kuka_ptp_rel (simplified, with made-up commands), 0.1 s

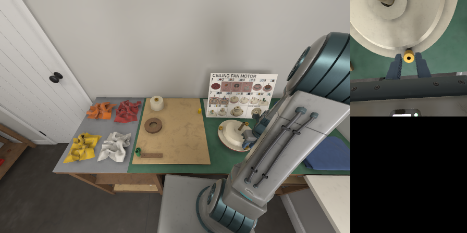R joints 23 19 -11 134 8 28 -46, 356 -191 92, 0 0 -100, 9 -100 0, 26. Torso joints 530. Base. Camera 0 158 716, 64 7 -77, 10 -99 0

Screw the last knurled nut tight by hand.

PTP_REL {A1 2.08, A2 -0.07, A3 2.35, A4 -0.03, A5 -1.70, A6 -0.02, A7 -7.70}
